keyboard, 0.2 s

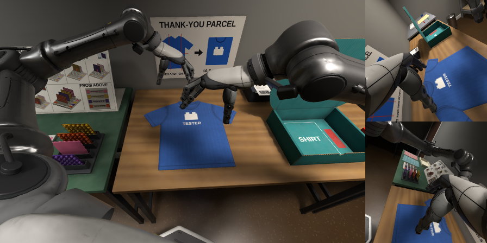R 61 295 296, -23 97 -3, -91 -21 37, 104, tips 9 -10 133, 25 112 135, 6 113 135, -11 113 131. L -32 347 517, 0 100 0, -99 0 -14, 104, tips 9 10 133, 25 -112 135, 6 -113 135, -11 -113 131. Base. Head 22 48. Camera 1369, 0 75 67, 100 0 0

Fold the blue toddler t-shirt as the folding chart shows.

R> a22 f6 s23 i2 q10 l6
